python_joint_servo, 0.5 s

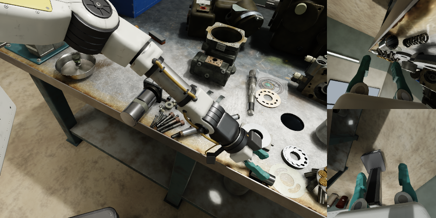R joints 17 12 3 120 -1 49 -14, 397 -264 328, 0 0 -100, 0 -100 0, 72. L joints 28 108 61 61 70 3 24, 648 30 69, 66 -55 -51, 58 80 -11, 47. Torso joints 775. Camera 324 -104 530, 21 61 -76, 96 -27 5
right.servo_j([0.298, 0.202, 0.051, 2.089, -0.014, 0.850, -0.239])
right.gripper.move(0.072)
left.servo_j([0.496, 1.886, 1.061, 1.073, 1.217, 0.052, 0.411])
left.gripper.move(0.047)
torso.move(0.775)

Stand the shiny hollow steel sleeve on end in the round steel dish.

right.servo_j([0.299, 0.201, 0.051, 2.090, -0.014, 0.850, -0.240])
left.servo_j([0.222, 1.919, 0.796, 0.708, 1.215, 0.282, 0.735])
